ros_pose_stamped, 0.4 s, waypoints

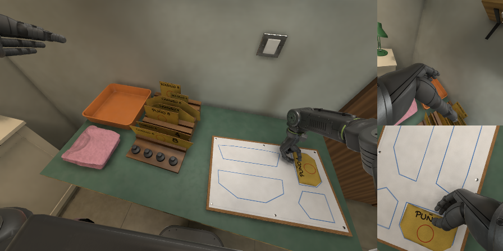R 483 -402 863, -48 -65 -58, 10 62 -78, 15, tips 13 26 104, 20 53 105, 5 53 105, -9 34 55, -18 33 50. L 403 325 1348, 77 -45 -46, -45 -89 11, 81, tips 13 10 103, 18 -89 104, 3 -89 105, -11 -90 102, -24 -88 86. Base. Camera 128 11 1471, 61 9 -79, 15 -99 0
right_pose: {position: {x: 0.4833, y: -0.4020, z: 0.8630}, orientation: {x: -0.154, y: -0.877, z: 0.408, w: 0.204}}
right_gripper: {position: 0.0145}
right_thumb: {thumb_x: 0.0125, thumb_y: 0.0261, thumb_z: 0.1044}
right_index: {index_x: 0.0200, index_y: 0.0533, index_z: 0.1055}
right_middle: {middle_x: 0.0052, middle_y: 0.0531, middle_z: 0.1053}
right_ring: {ring_x: -0.0085, ring_y: 0.0340, ring_z: 0.0553}
right_little: {little_x: -0.0181, little_y: 0.0330, little_z: 0.0502}
left_pose: {position: {x: 0.4025, y: 0.3252, z: 1.3485}, orientation: {x: 0.838, y: -0.172, z: 0.491, w: 0.166}}
left_gripper: {position: 0.0806}
left_thumb: {thumb_x: 0.0126, thumb_y: 0.0103, thumb_z: 0.1033}
left_index: {index_x: 0.0178, index_y: -0.0890, index_z: 0.1043}
left_middle: {middle_x: 0.0033, middle_y: -0.0895, middle_z: 0.1053}
left_ring: {ring_x: -0.0106, ring_y: -0.0901, ring_z: 0.1021}
left_little: {little_x: -0.0236, little_y: -0.0879, little_z: 0.0857}
base: {forward: 0.0000, left: 0.0000, turn_left: 0.000}

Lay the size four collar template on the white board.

right_pose: {position: {x: 0.4843, y: -0.3613, z: 0.9046}, orientation: {x: -0.213, y: -0.876, z: 0.394, w: 0.181}}
right_gripper: {position: 0.0134}
right_thumb: {thumb_x: 0.0125, thumb_y: 0.0264, thumb_z: 0.1041}
right_index: {index_x: 0.0200, index_y: 0.0523, index_z: 0.1055}
right_middle: {middle_x: 0.0055, middle_y: 0.0529, middle_z: 0.1053}
right_ring: {ring_x: -0.0086, ring_y: 0.0342, ring_z: 0.0545}
right_little: {little_x: -0.0178, little_y: 0.0330, little_z: 0.0504}
left_pose: {position: {x: 0.4026, y: 0.3252, z: 1.3485}, orientation: {x: 0.838, y: -0.172, z: 0.491, w: 0.166}}
base: {forward: 0.0000, left: 0.0001, turn_left: 0.000}
